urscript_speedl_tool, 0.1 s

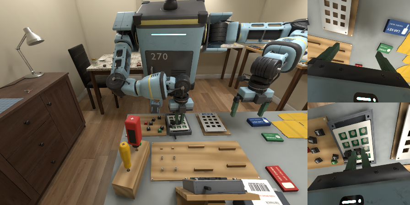R 119 470 563, 0 100 0, 100 0 6, 15. L 400 382 495, -1 100 -1, 100 1 0, 110. Base. Camera 510, -1 53 85, 100 3 0

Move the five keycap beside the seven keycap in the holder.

speedl(in_tool([0.008, -0.033, -0.076, -0.03, -0.04, 0.00]), a=5) # right
rq_move(226) # right
speedl(in_tool([0.000, 0.000, 0.000, 0.00, 0.00, 0.00]), a=5) # left
rq_move(0) # left
set_base([0.000, 0.000, 0.00])
